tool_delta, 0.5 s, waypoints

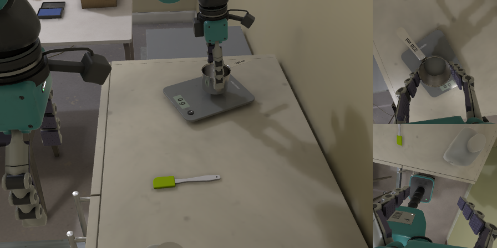R -167 380 342, 0 100 0, 9 0 -100, 116. L 78 589 887, 8 100 0, 13 -1 -99, 69. Camera 668, 0 65 76, 100 -1 0

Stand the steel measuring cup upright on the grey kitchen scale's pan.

R500500500500500500500 L500499515501501500490
